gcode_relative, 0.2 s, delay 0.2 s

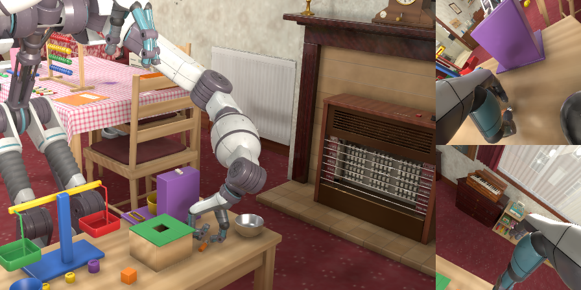R 773 -166 602, 0 0 -100, 100 0 0, 119, tips 21 -14 152, 30 130 154, 6 130 155. L 717 128 13, 8 -10 -99, 88 47 2, 11, tips 24 -36 133, 26 -80 135, 9 -54 93. Camera 1652 -809 784, -65 68 -33, 71 70 3

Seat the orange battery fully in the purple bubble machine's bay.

T1 G91 G1 X0.0 Y-0.1 Z0.0
T2 G91 G1 X0.0 Y-0.1 Z0.0 A0.0 B0.0 C0.0 S10.3
